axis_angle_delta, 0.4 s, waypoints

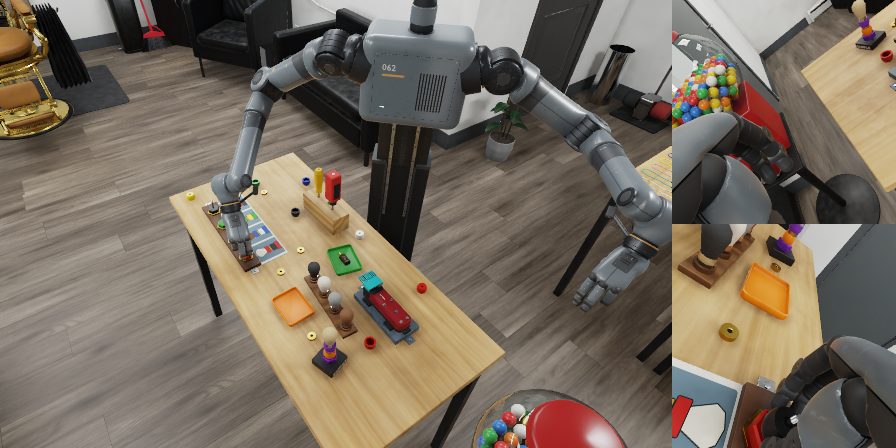R 343 -461 50, 0 0 -100, 87 49 0, 23, tips 17 27 123, 25 66 124, 6 67 124, -14 43 56. L 517 470 284, 0 0 -100, -77 64 0, 58, tips 17 -10 124, 27 -84 125, 6 -85 125, -13 -40 66. Base. Camera 1205 -6 1064, -71 -13 -69, -19 98 1

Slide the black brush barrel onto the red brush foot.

right position: -0.1 0.0 1.2; gripper: 2.9; thumb: 0.0 -0.3 0.0; index: 0.0 0.3 0.0; middle: 0.0 0.3 0.0; ring: 0.0 0.0 0.0
left position: 0.0 0.0 0.0; gripper: 5.8; thumb: 0.0 0.0 0.0; index: 0.0 0.0 0.0; middle: 0.0 -0.1 0.0; ring: 0.0 0.0 -0.1
base: 0.0 0.0 0.0
